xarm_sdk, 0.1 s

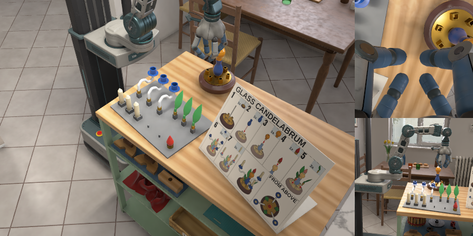R 601 19 234, 0 0 -100, 55 84 0, 33, tips 0 -27 156, 24 0 155, 0 25 155, -24 0 155. Base. Camera 1267 -898 1042, -47 51 -72, 74 67 0
arm.set_servo_cartesian([601.3, 19.1, 234.3, 179.9, -0.3, 147.0])
arm.set_gripper_position(174)
arm.move_thumb(0.0, -27.0, 155.6)
arm.move_index(24.4, 0.0, 155.2)
arm.move_middle(0.0, 24.9, 155.0)
arm.move_ring(-24.5, 0.0, 155.0)
base.move(0.0, 0.0, 0.0)

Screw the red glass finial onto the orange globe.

arm.set_servo_cartesian([612.8, -33.6, 218.1, 179.9, -0.3, 148.6])
arm.set_gripper_position(140)
arm.move_thumb(0.0, -27.9, 156.2)
arm.move_index(25.4, 0.0, 155.7)
arm.move_middle(0.0, 25.9, 155.5)
arm.move_ring(-25.5, 0.0, 155.5)
